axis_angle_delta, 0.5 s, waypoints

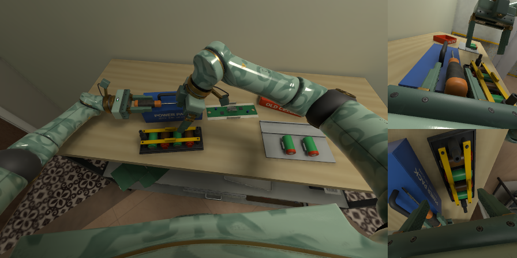R 451 10 123, 1 42 -91, -100 1 0, 96. L 547 130 90, -2 -100 -7, -100 2 -1, 44. Base. Camera 143 -6 521, 54 -5 -84, -9 -100 0

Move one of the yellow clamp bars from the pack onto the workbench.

right position: 0.0 0.0 0.0
left position: 0.1 6.6 1.6; rotation: 0.07 1.00 0.06 0.2
base: 0.0 0.0 0.0
